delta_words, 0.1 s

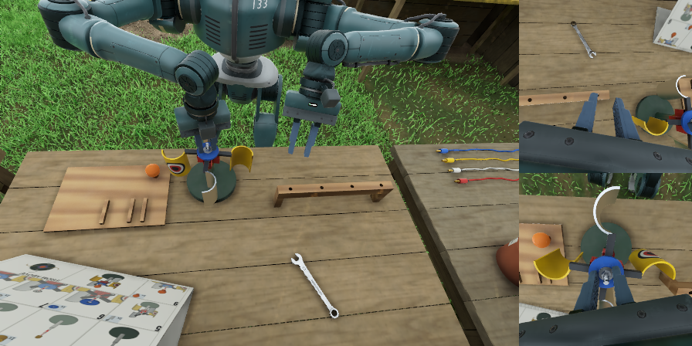R -87 487 388, -1 100 0, 93 0 35, 22. L 133 427 346, -9 87 -49, -98 0 18, 26. Base. Camera 1462, 8 84 54, 100 -10 0

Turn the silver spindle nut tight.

R ccw 3 L right 0 B500500500
